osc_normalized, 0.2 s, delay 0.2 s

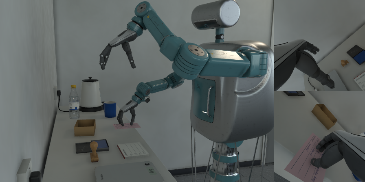R 423 -354 15, 0 2 -100, 100 -1 0, 34, tips 15 23 124, 21 72 125, 4 71 125. L 546 99 383, 0 0 -100, -100 0 0, 96, tips 15 12 123, 21 -106 124, 4 -106 125. Camera 719 1109 454, -23 -96 -16, -97 24 0

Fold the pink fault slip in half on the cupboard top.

[-0.054, 0.002, 0.006, 0.003, 0.106, 0.001, 0.28, 0.000, 0.000, 0.000, 0.000, 0.000, 0.000, 0.000, 0.000, 0.000, 0.000, 0.000, 0.000, 0.000, 0.000, 0.000, -1.00, 0.000, 0.000, 0.000, 0.000, 0.000, 0.000, 0.000, 0.000, 0.000]
